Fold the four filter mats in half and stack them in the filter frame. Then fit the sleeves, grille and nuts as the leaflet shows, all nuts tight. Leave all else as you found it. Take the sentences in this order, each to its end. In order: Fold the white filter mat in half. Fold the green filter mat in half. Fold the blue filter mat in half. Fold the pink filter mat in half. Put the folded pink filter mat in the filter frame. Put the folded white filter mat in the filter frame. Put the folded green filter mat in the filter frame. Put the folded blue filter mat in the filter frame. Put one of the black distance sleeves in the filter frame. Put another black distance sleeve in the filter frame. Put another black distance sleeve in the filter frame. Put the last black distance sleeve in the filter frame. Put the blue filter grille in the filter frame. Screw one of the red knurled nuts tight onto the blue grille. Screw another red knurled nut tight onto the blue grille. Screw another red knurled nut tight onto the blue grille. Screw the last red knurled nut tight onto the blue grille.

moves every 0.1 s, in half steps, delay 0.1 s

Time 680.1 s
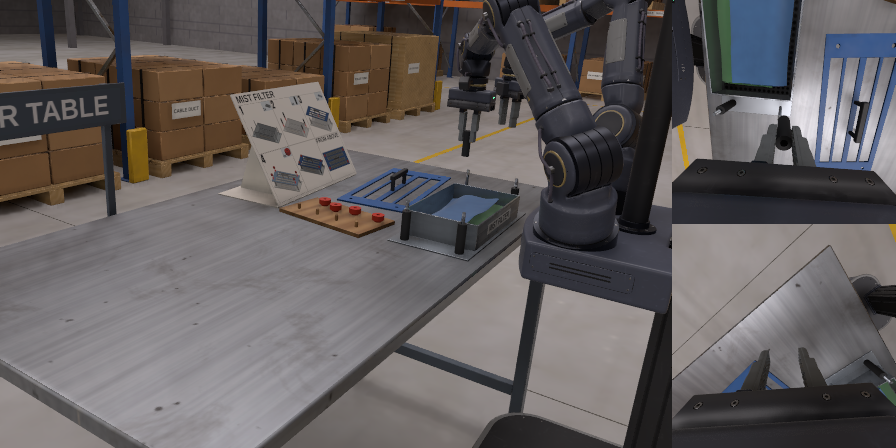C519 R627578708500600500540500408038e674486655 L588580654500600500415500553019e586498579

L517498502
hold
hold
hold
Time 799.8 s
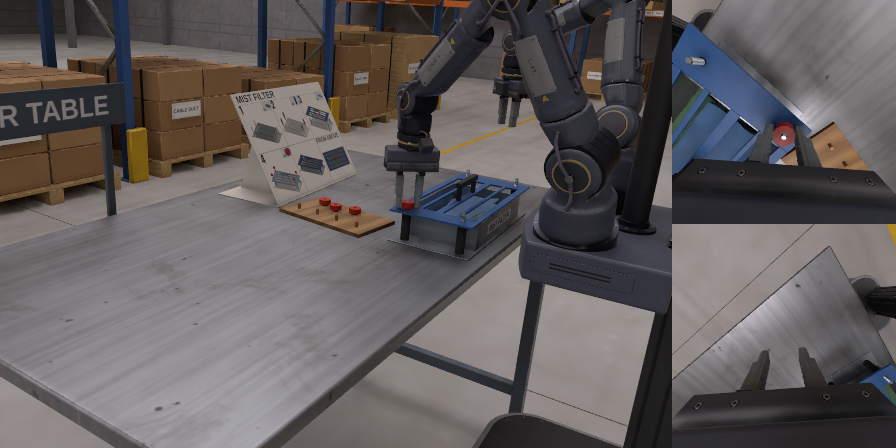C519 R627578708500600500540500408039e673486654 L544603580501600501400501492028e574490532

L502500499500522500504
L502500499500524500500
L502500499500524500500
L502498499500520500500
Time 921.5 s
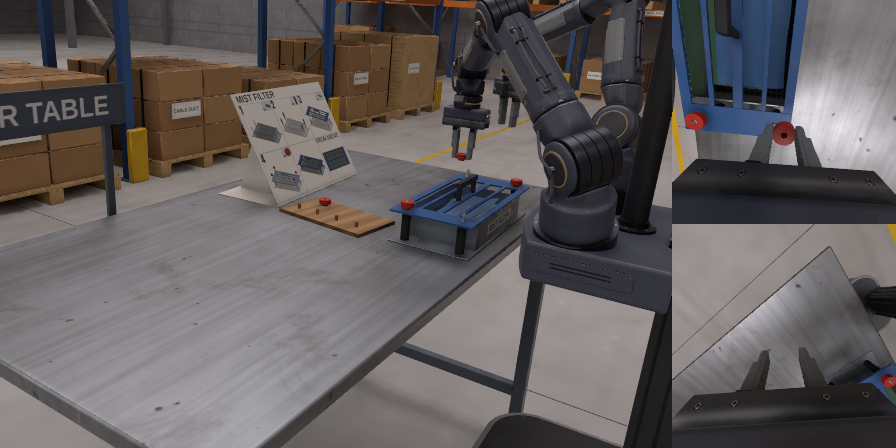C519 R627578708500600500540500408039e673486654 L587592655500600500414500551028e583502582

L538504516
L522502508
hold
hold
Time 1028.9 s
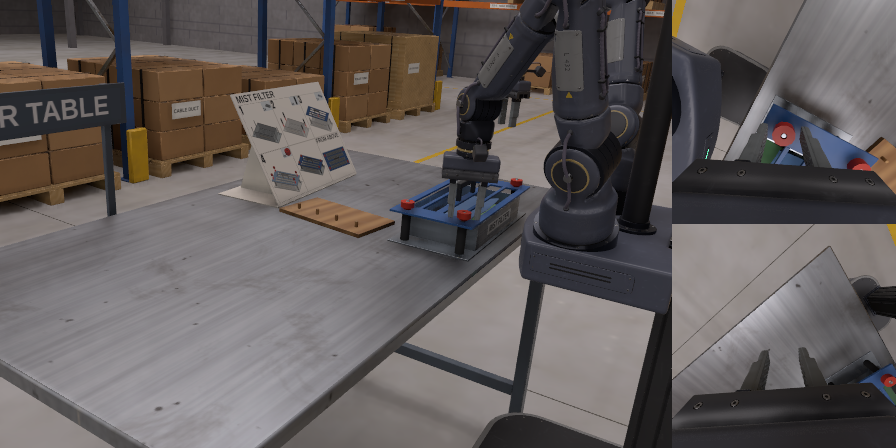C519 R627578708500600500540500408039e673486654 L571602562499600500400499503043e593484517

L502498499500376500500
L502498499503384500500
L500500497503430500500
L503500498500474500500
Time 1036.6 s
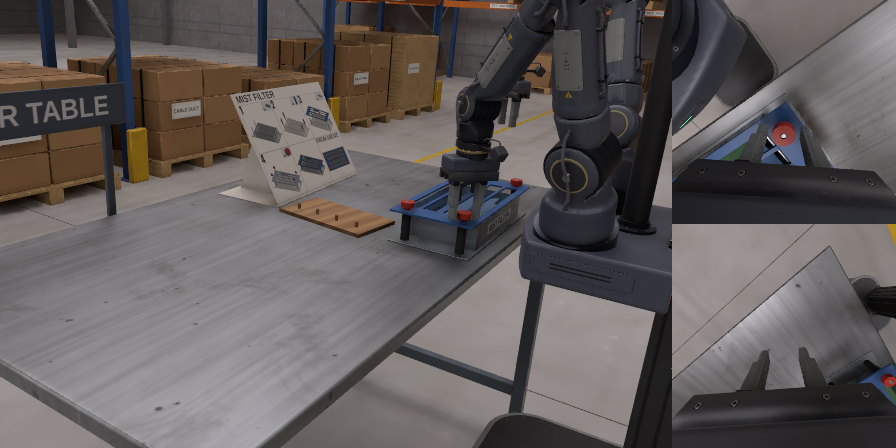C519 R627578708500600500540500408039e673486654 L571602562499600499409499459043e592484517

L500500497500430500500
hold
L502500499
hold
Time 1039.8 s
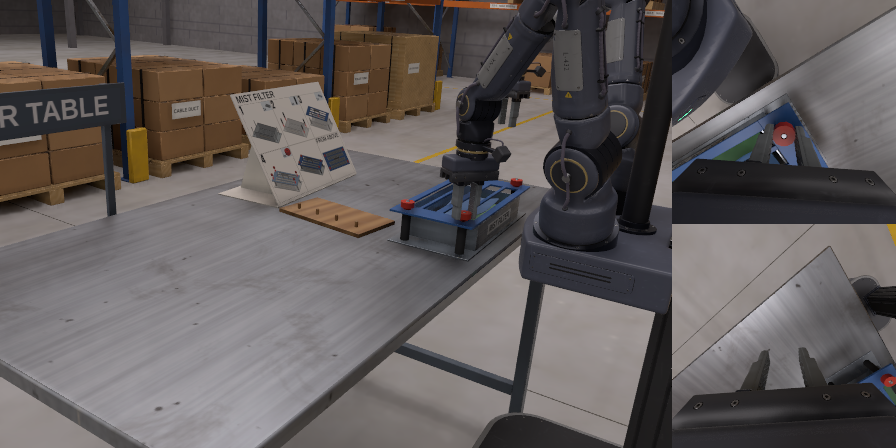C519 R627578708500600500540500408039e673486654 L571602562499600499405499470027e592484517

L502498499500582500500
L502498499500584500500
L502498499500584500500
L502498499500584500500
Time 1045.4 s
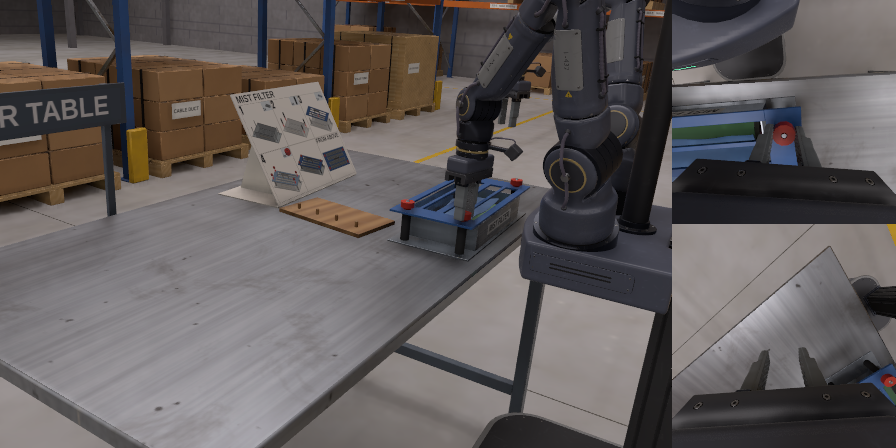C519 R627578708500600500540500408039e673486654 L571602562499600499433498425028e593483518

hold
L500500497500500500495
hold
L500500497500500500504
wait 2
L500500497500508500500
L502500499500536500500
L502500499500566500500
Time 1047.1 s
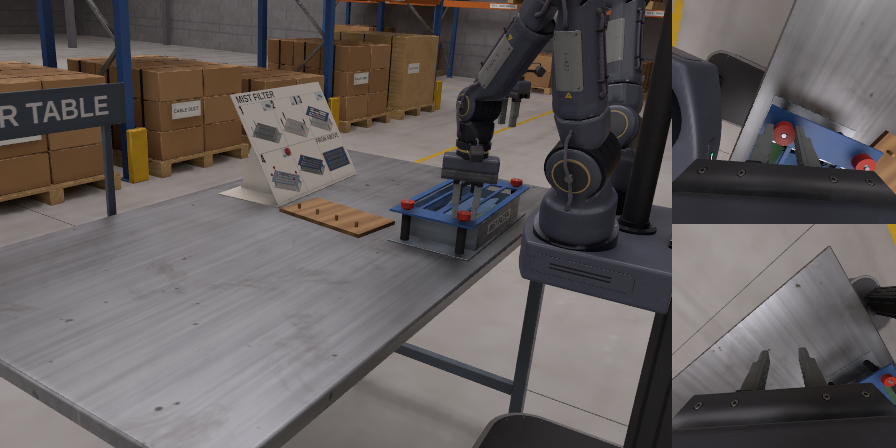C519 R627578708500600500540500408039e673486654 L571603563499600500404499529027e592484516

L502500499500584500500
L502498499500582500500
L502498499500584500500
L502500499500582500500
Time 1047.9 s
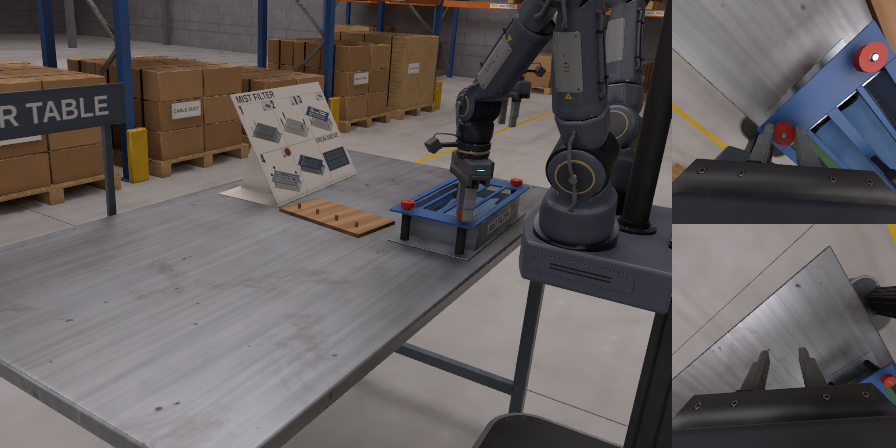C519 R627578708500600500540500408039e673486654 L571603562500600501493499600027e592484515

L502498499500582500500
L502498499500584500500
L502498499500576500500
L502498499500546500500
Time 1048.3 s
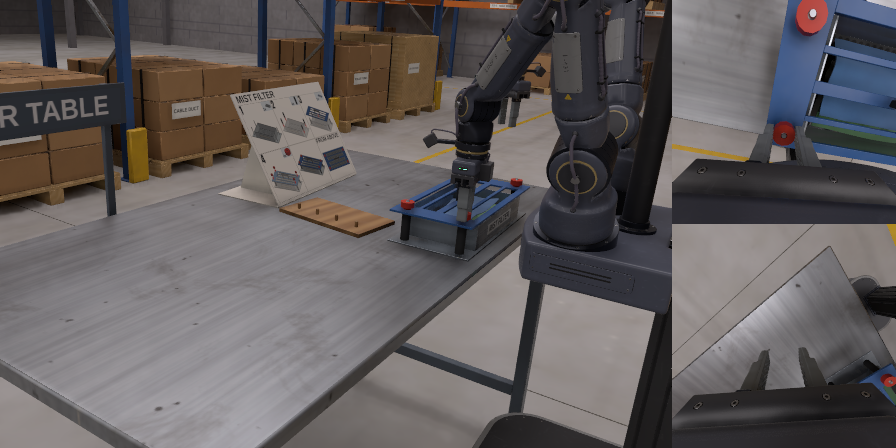C519 R627578708500600500540500408039e673486654 L571603562500600501550499587027e591484515

hold
hold
L502500499500500500516
hold
hold
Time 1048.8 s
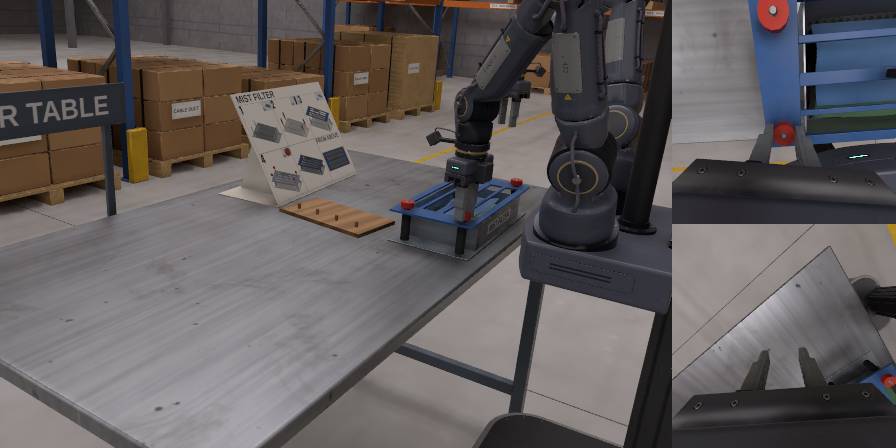C519 R627578708500600500540500408039e673486654 L571603562501600501566499575027e591485515

hold
hold
hold
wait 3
L502498499500468500500
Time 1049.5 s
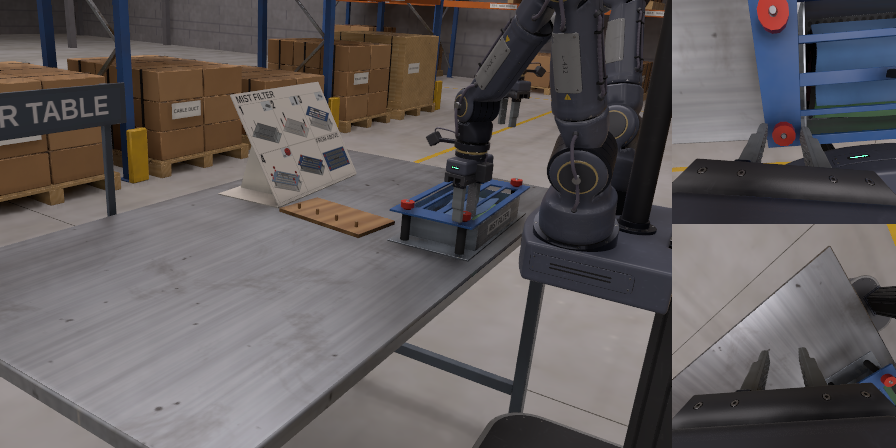C519 R627578708500600500540500408039e673486654 L571603562501600501566499575043e591485515

L502498499500420500500
L502498499501388502500
L500500497501378502500
L500500497500376500500
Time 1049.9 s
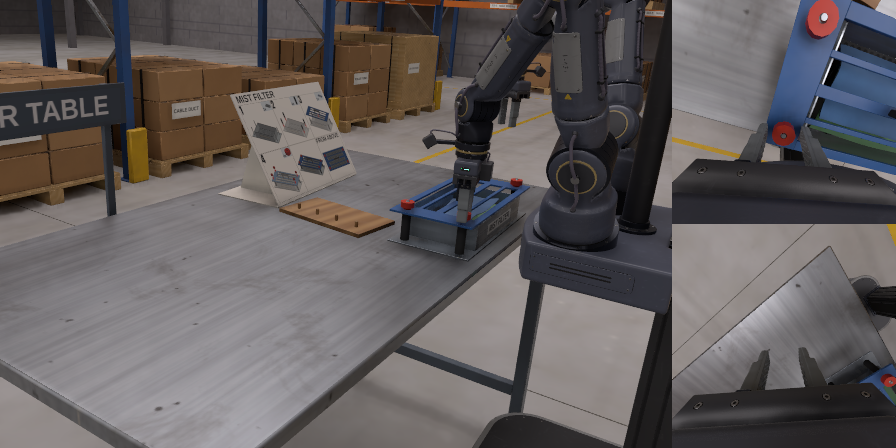C519 R627578708500600500540500408039e673486654 L571603563500600501524499597043e591484515

L500498497500376500500
L502498499500374500500
L502498499501376502500
L502500499501378502500
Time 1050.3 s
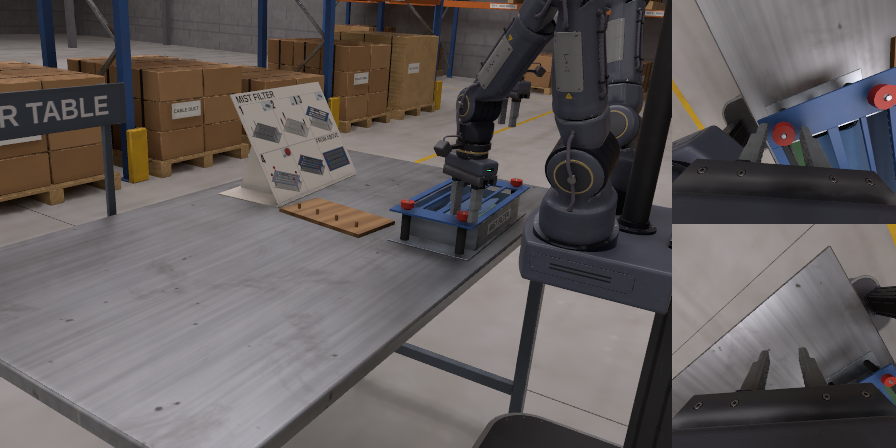C519 R627578708500600500540500408039e673486654 L571603562499600501439499579043e592484516

L500500497502376499500
L500500497502374499500
L502498499500374500500
L502498499500374500500
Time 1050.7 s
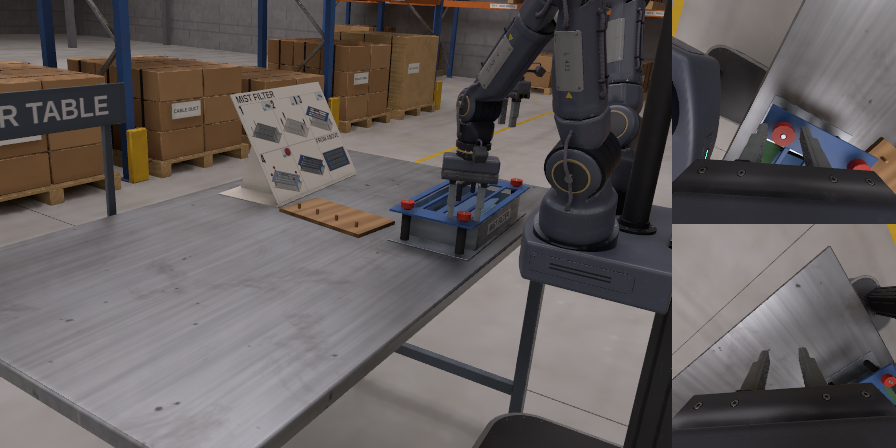C519 R627578708500600500540500408039e673486654 L571603562498600500400498503043e592484516

L502500499501374502500
L502500499501406502500
L503500498500454500500
hold
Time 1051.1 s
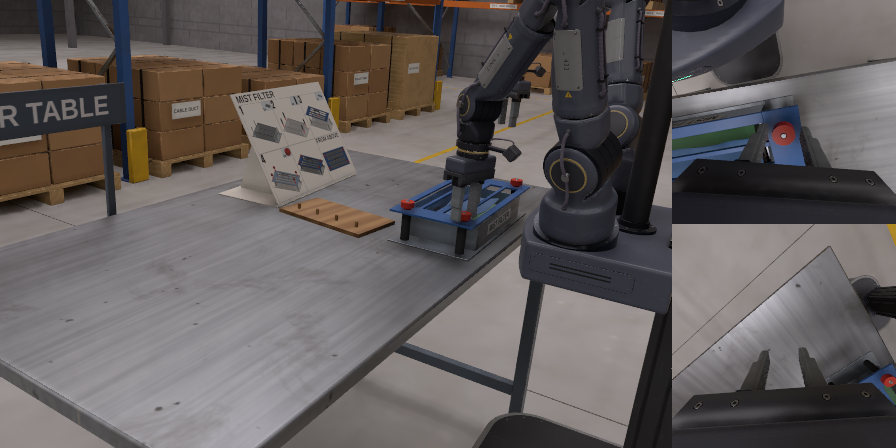C519 R627578708500600500540500408039e673486654 L571603562498600499430498429043e592483518

hold
L502498499500500500500
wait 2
L500500497500500500495
hold
L502500499500500500495
hold
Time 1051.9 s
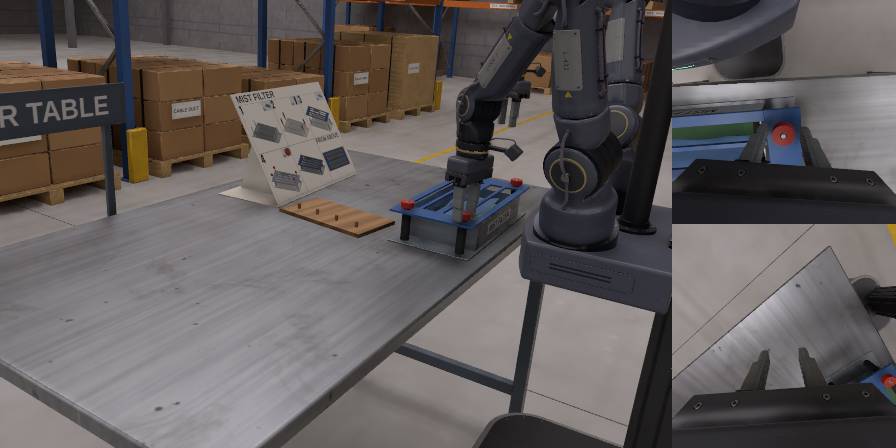C519 R627578708500600500540500408039e673486654 L571603562498600499434498425043e592483518

L502498499
L500498497501500502495
hold
L503500498500500500495
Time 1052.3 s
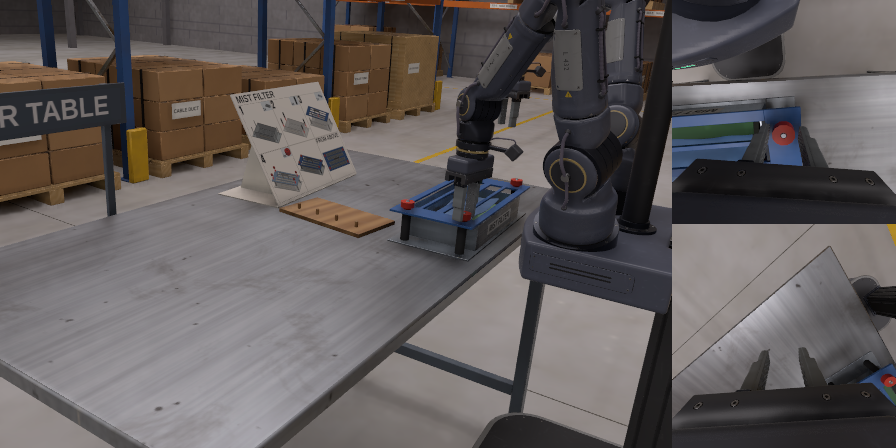C519 R627578708500600500540500408039e673486654 L571603562498600499434498425038e592483518

hold
L502500499500500500495
hold
hold
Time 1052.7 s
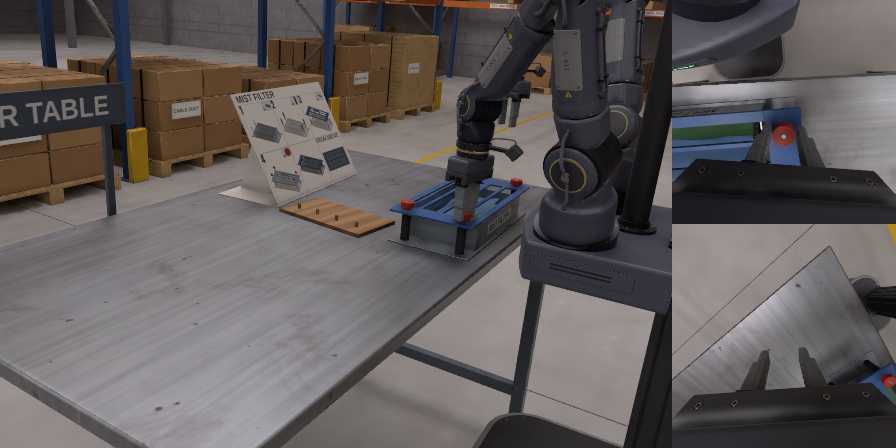C519 R627578708500600500540500408039e673486654 L571603562498600499434498425033e592483518

L502498499500500500495
L502498499500500500495
hold
L500498497500500500495
L500498497500500500495
L500498497500500500504
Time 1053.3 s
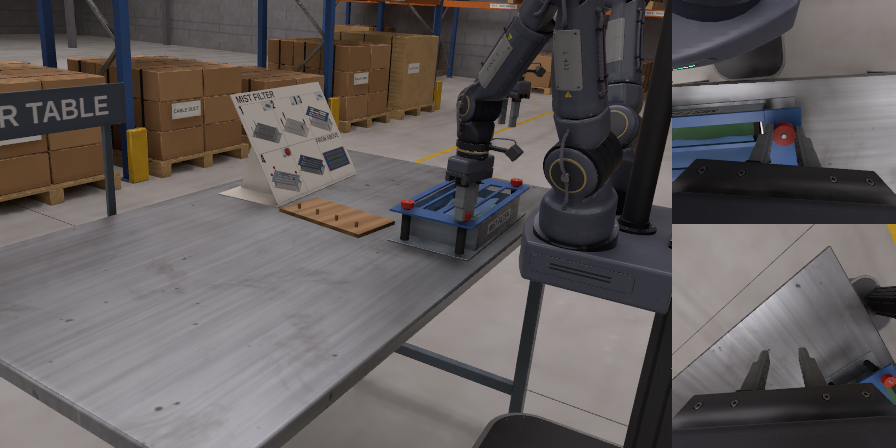C519 R627578708500600500540500408039e673486654 L571603562498600499434498425027e592483518

L502498499
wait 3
L502498499500506500500
L502498499500528500500
L502498499500552500500
L502498499500558500500
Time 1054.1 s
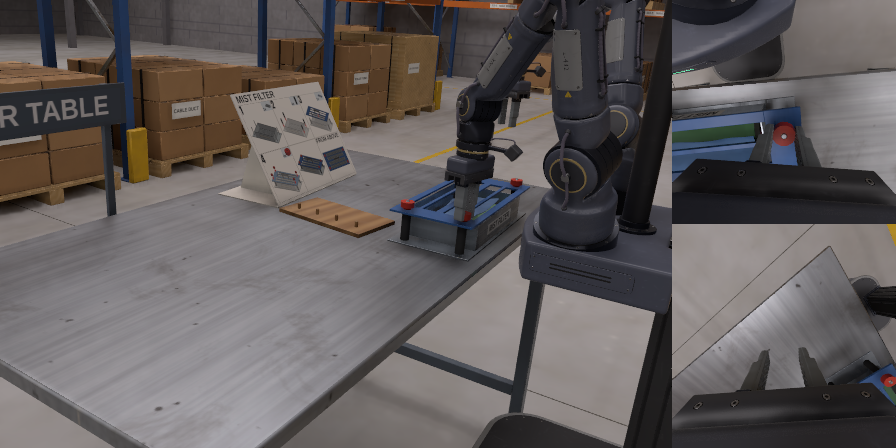C519 R627578708500600500540500408039e673486654 L571603562498600499428498430027e592483518

L502498499500536500500
L502498499500512500500
hold
hold
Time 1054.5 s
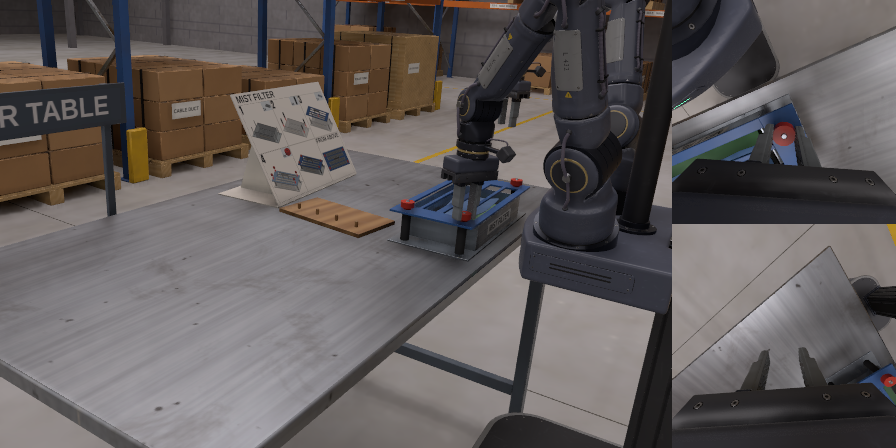C519 R627578708500600500540500408039e673486654 L571603562498600499412498452027e592484517

L502498499500500500516
hold
hold
hold
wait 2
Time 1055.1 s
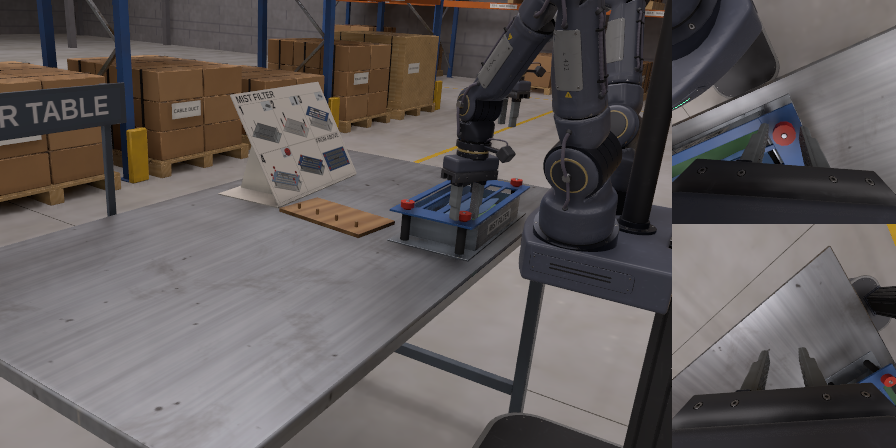C519 R627578708500600500540500408039e673486654 L571603563498600499412498452043e592484517

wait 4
L503500498
hold
hold
L500500497500500500495
hold
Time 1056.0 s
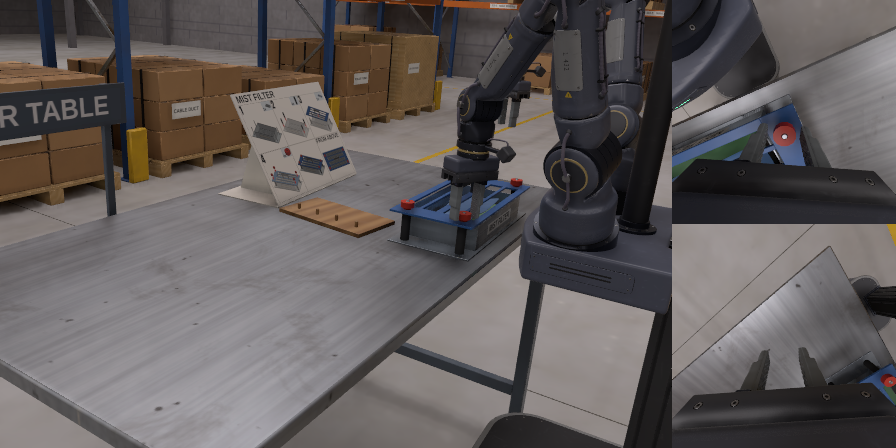C519 R627578708500600500540500408039e673486654 L571603562498600499412498452043e592484517

L502500499501500502495
L502498499501500502495
hold
L502498499500500500495
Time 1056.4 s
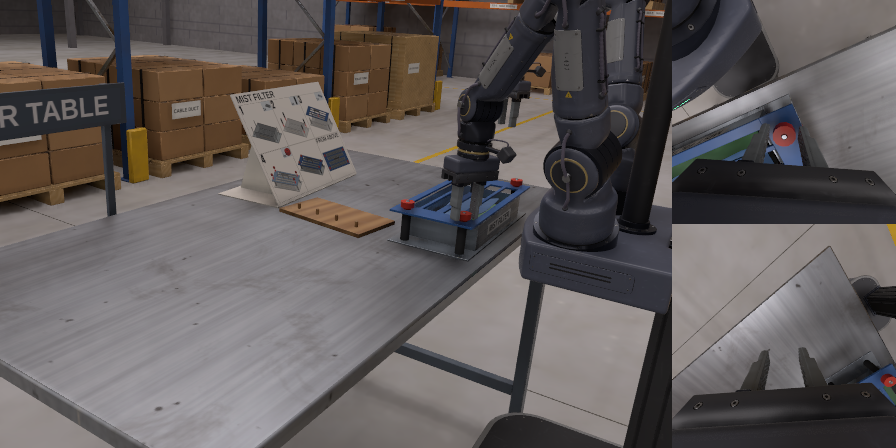C519 R627578708500600500540500408039e673486654 L571603562498600499412498452038e592484517

L502500499
L502500499500500500495
L502500499500500500495
L502500499500500500495
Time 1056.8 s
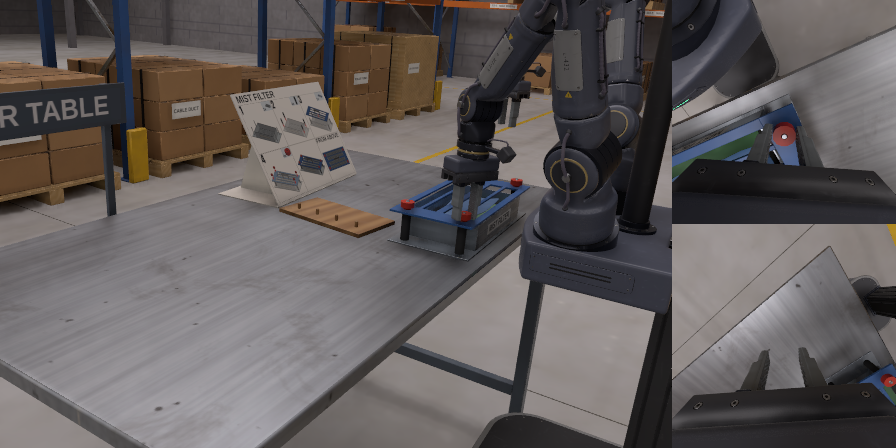C519 R627578708500600500540500408039e673486654 L571603562498600499412498452029e592484517

L502498499500500500495
hold
L502498499500500500495
L502498499500500500504
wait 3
L502498499500502500500
L502498499500514500500
L502498499500526500500
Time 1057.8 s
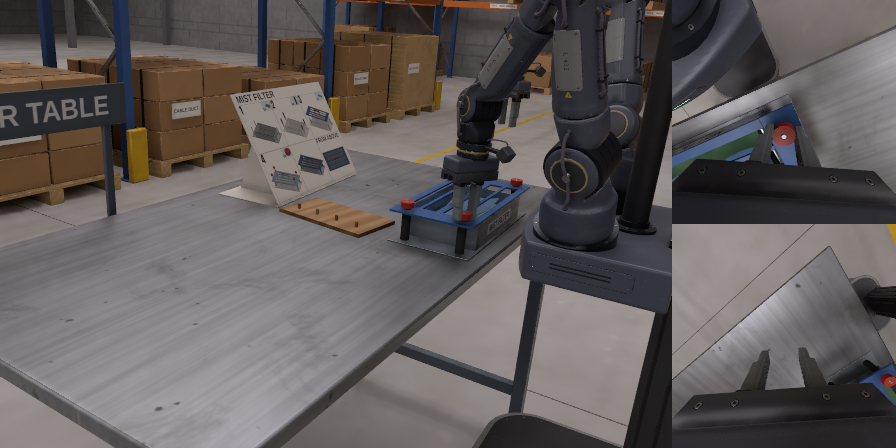C519 R627578708500600500540500408039e673486654 L571603562498600499412498453027e592484517

L502498499500532500500
L502498499500532500500
L503498498500532500500
L503498498500532500500
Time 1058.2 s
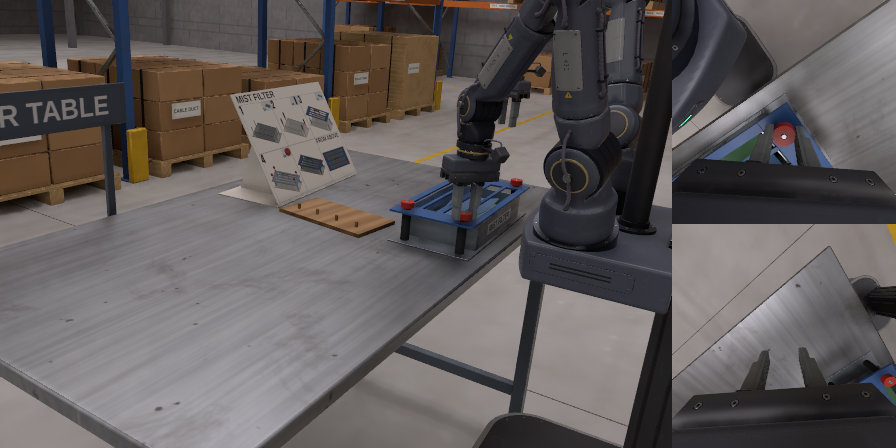C519 R627578708500600500540500408039e673486654 L571603562498600500404498472027e592484517

L502498499500532500500
L502498499497532500500
L502498499497532500500
L502498499500534500500
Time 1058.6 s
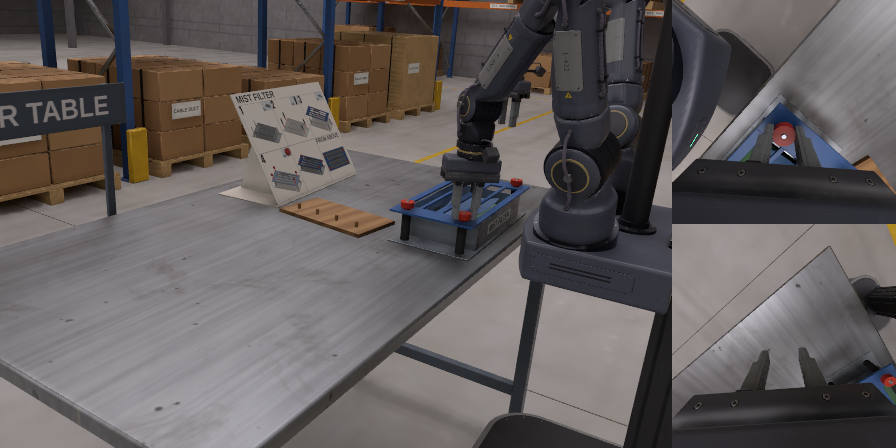C519 R627578708500600500540500408039e673486654 L571603562498600500400498494027e592484517

L502500499500534500500
L502500499500532500500
L502498499500530500500
L502498499500532500500
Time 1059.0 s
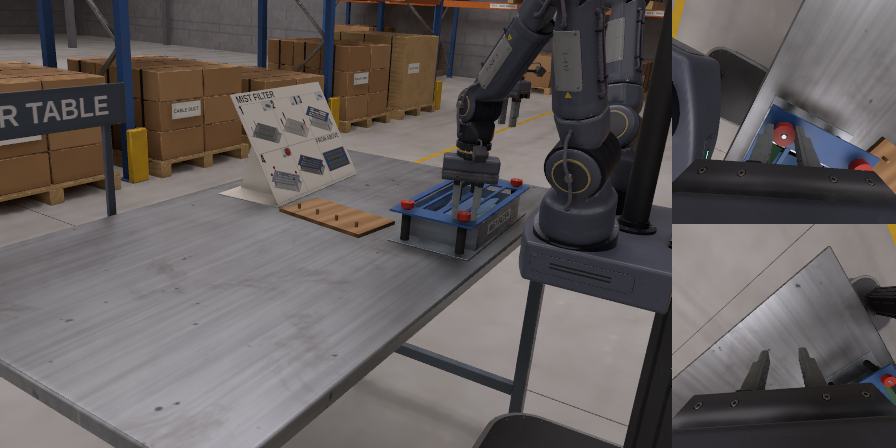C519 R627578708500600500540500408039e673486654 L571603562498600500402498518027e592484517

L502498499500532500500
L502498499498532501500
L502498499498532501500
L502498499500530500500
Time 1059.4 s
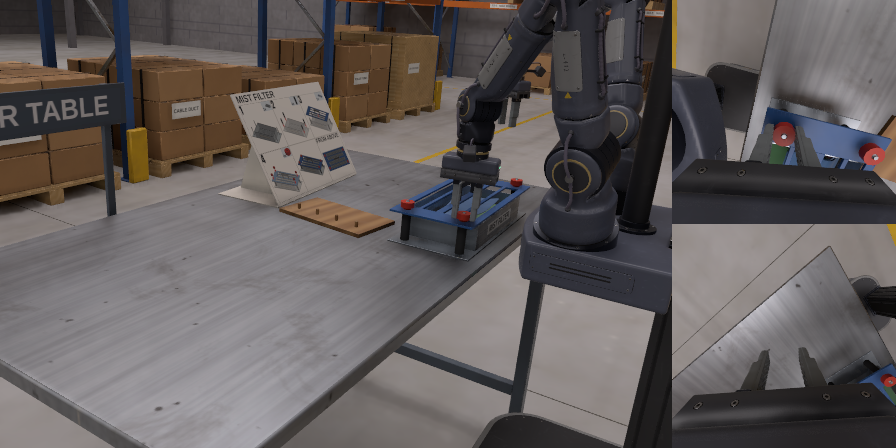C519 R627578708500600500540500408039e673486654 L571603562498600500408498540027e592484516

L502498499500518500500
hold
hold
L502498499500506500500
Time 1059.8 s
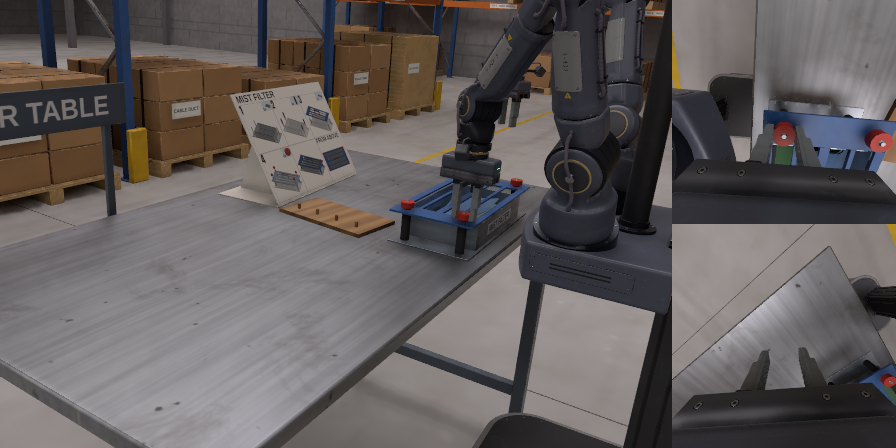C519 R627578708500600500540500408039e673486654 L571603562498600500415498552027e592484516

L502498499500536500500
L502498499497564500500
L502498499497576500500
L502498499499580498500
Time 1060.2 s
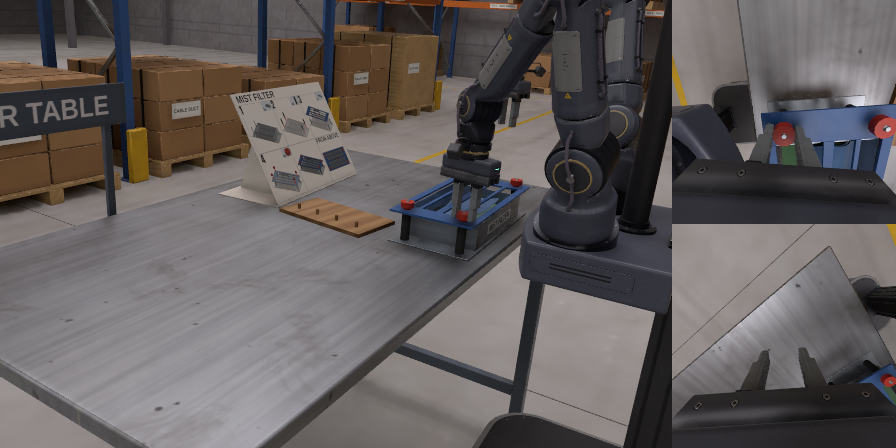C519 R627578708500600500540500408039e673486654 L571603562498600500429499571027e592484516

L502498499499582498500
L502498499497582500500
L502498499497580500500
L502500499497580500500
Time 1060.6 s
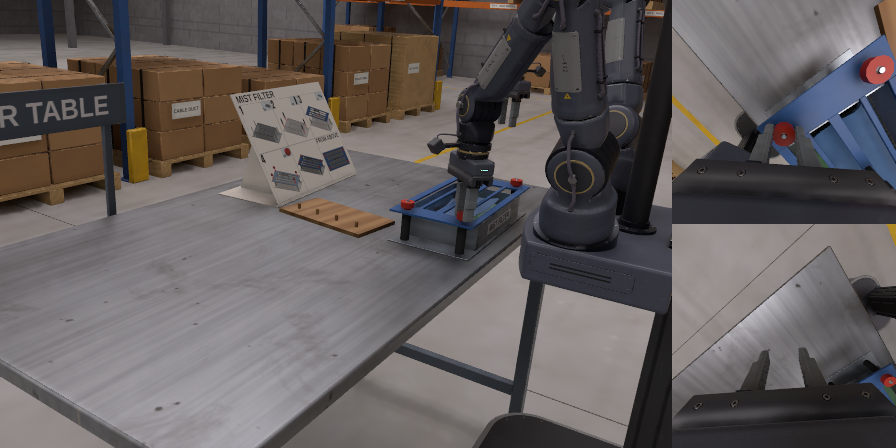C519 R627578708500600500540500408039e673486654 L571603562498600500480500598027e591484516

L502500499499580498500
L502500499499580498500
L502498499497580500500
L502498499498574501500
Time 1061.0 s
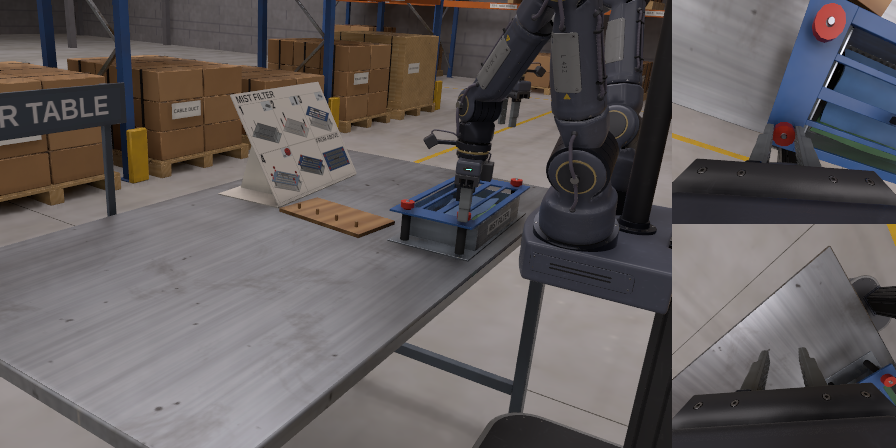C519 R627578708500600500540500408039e673486654 L571603562498600500536501593027e591484515

L500498497498546501500
hold
hold
L502500499500500500515
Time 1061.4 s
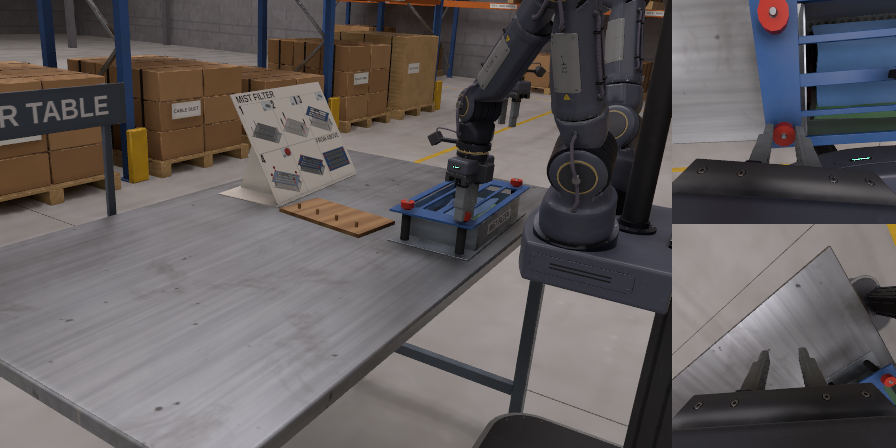C519 R627578708500600500540500408039e673486654 L571603562498600500567501575027e590485515

hold
hold
hold
hold
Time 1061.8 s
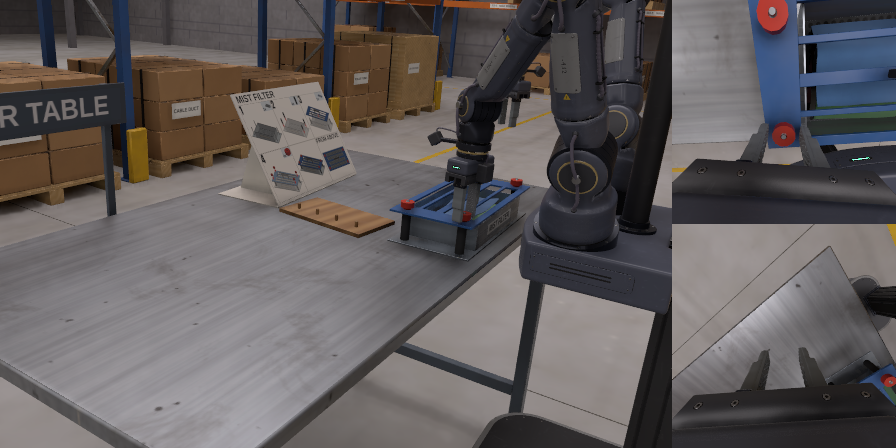C519 R627578708500600500540500408039e673486654 L571603563498600500567501575042e590485515

hold
L500498497500488500500
L500498497501446502500
L502498499503402500500
L504500499503380500500
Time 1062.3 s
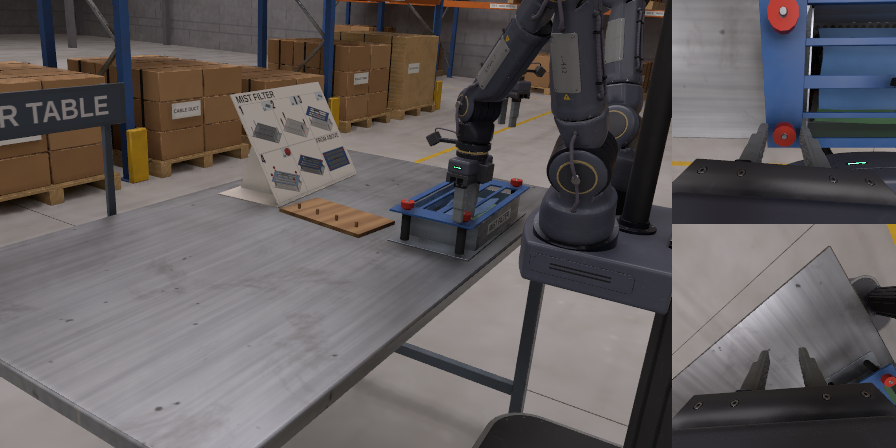C519 R627578708500600500540500408039e673486654 L571603562498600500554501584042e591485515

L503500498503374500500
L502498499501376502500
L502498499501372502500
L502500499503374500500
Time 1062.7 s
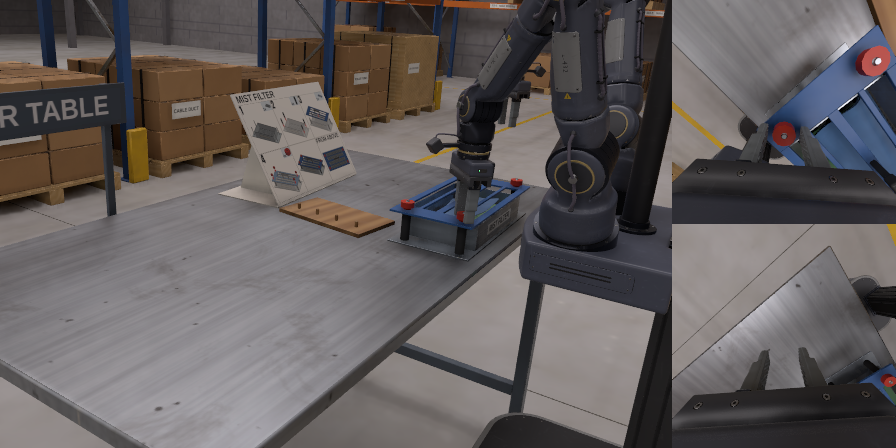C519 R627578708500600500540500408039e673486654 L571603562498600500470500595042e591484516

L502500496503374500500
L502498496503376500500
L502498499501376502500
L502500499501378502500
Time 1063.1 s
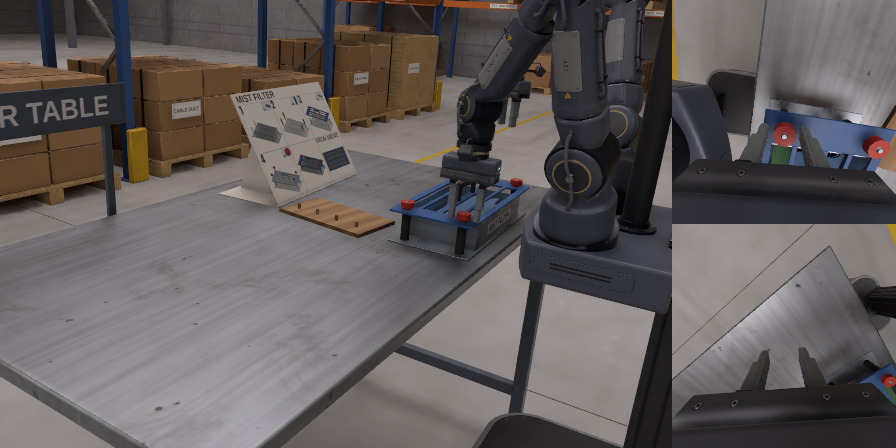C519 R627578708500600500540500408039e673486654 L571603562498600499406498535042e592484517

L502500499503374500500
L500500497503374500500
L500498497503386500500
L502498499501430502500
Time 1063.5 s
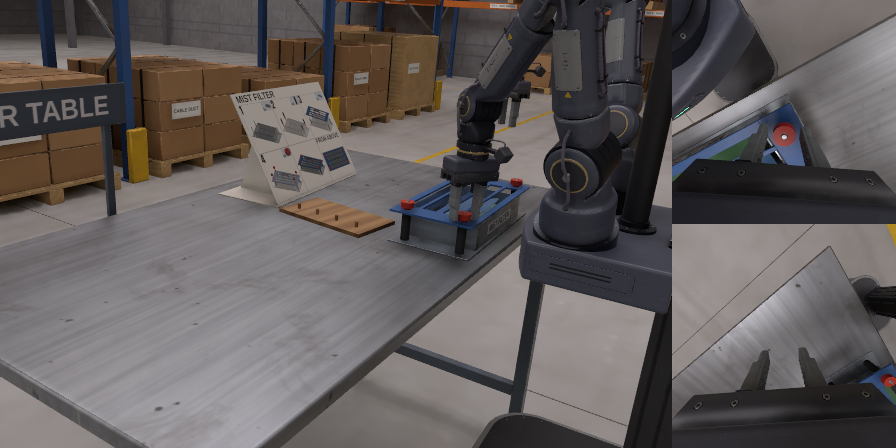C519 R627578708500600500540500408039e673486654 L571603562498600499414498450042e592484518

L502498499501474502500
L502500499500496500500
L502500499
hold
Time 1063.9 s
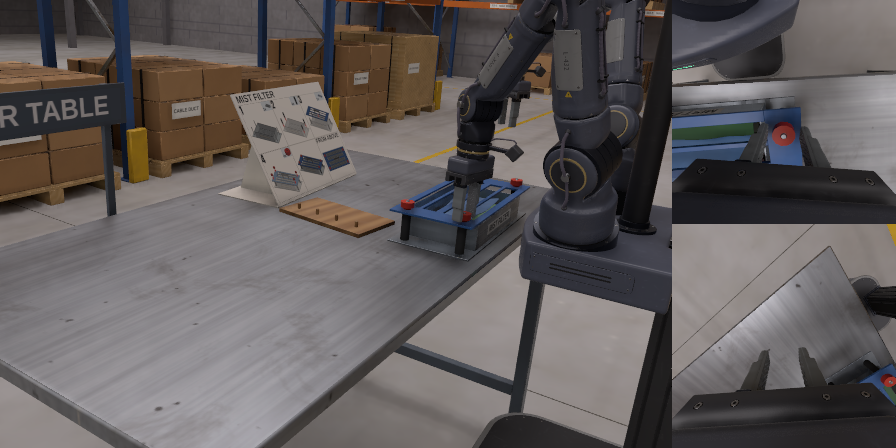C519 R627578708500600500540500408039e673486654 L571603562498600499434498425042e592483518

hold
L502498499500500500495
hold
L502500499500500500495
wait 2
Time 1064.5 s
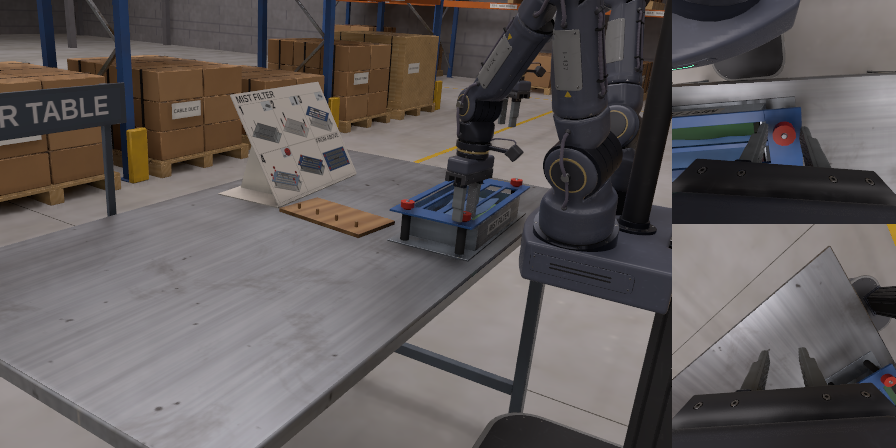C519 R627578708500600500540500408039e673486654 L571603562498600499434498425038e592483518

L502498499500500500495
hold
L502498499501500502495
L500500497501500502495
hold
